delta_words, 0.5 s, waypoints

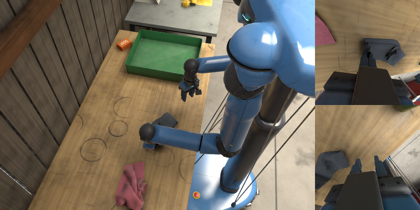R 154 1124 881, 0 100 0, 82 0 57, 41. L -27 1164 627, 6 95 30, 25 -31 92, 5. Base. Camera 1222, 0 81 59, 100 0 0

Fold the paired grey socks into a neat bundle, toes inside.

R left 53 up 37 away 43 ccw 18 L right 18 up 58 away 77 tipnear 6 cw 12 tipleft 3 close 5 B500500500
